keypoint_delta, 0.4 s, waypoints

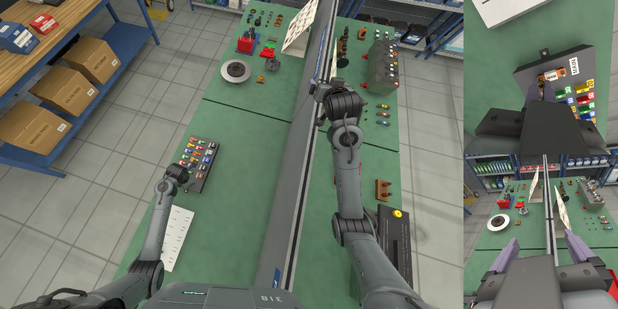R 343 462 450, 23 49 84, 97 -9 -22, 94. L -230 879 179, 0 100 0, -66 0 75, 12. Base. Camera 973, 0 93 36, 100 0 0

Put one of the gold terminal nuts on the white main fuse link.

L500506500508501491492501509 B500500500
